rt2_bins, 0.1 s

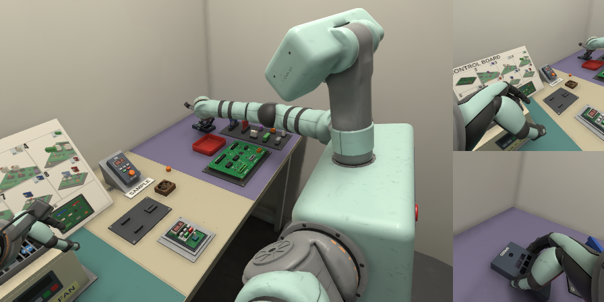R 769 -431 18, 47 -3 -88, -7 -100 0, 52, tips 13 8 105, 17 72 105, 3 73 105. L 481 332 218, -9 -52 -85, -99 17 0, 32, tips 13 -9 104, 13 -70 105, 5 -37 62. Base. Camera 94 417 564, 46 -71 -54, -85 -53 -2

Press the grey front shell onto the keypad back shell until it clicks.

0 128 128 130 128 128 128 135 128 128 128 128 128 128 128 128 128 128 128 128 128 128 128 155 128 128 128 128 128 128 128 128 128 128 128 128
